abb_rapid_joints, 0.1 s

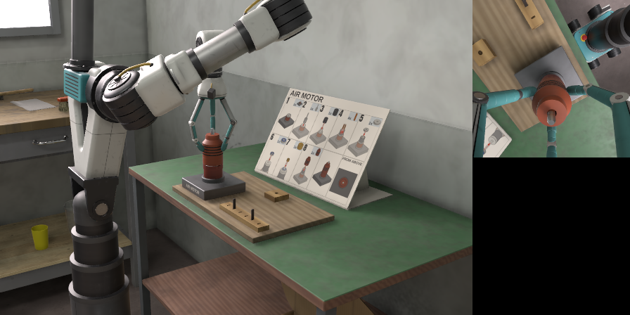R joints 128 27 -112 118 -66 72 143, 370 -7 969, 0 0 -100, -48 88 0, 54, tips 0 -33 199, 29 17 199, -28 17 199. Torso joints 286. Camera -433 -1378 1424, 52 80 -30, 84 -54 0
MoveAbsJ [128.4,26.9,-112.4,118.3,-66.1,71.8,143.2], vmax, fine, tool0;
g_MoveTo 53.8;
Set_thumb [0.0,-32.9,198.8];
Set_index [29.5,17.1,199.2];
Set_middle [-28.1,17.1,199.0];
Set_torso [286.2];

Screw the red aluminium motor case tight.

MoveAbsJ [128.6,26.8,-112.1,118.5,-66.4,72.0,142.7], vmax, fine, tool0;
g_MoveTo 40.9;
Set_thumb [0.0,-33.9,198.8];
Set_index [30.4,17.1,199.2];
Set_middle [-29.1,17.1,199.0];
